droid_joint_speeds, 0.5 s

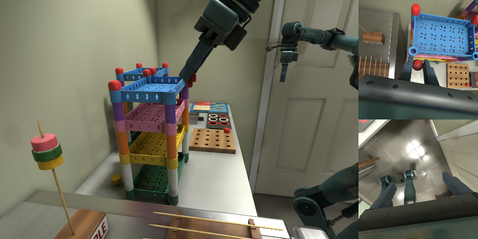R joints 111 72 -96 126 -76 98 -126, 347 -288 234, 0 0 -100, 0 -100 0, 110. L joints 118 75 -96 104 -99 81 39, 511 414 334, 57 9 -82, 17 -99 1, 24. Torso joints 341. Base. Camera 348 751 379, 45 -82 -36, -88 -48 -2

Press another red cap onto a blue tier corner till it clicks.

[0.00, 0.00, 0.00, 0.00, 0.00, 0.00, 0.00, 0.00, 0.02, 0.02, 0.04, -0.10, 0.03, 0.04, -0.13, 1.00, 0.000, 0.000, 0.000, 0.000]
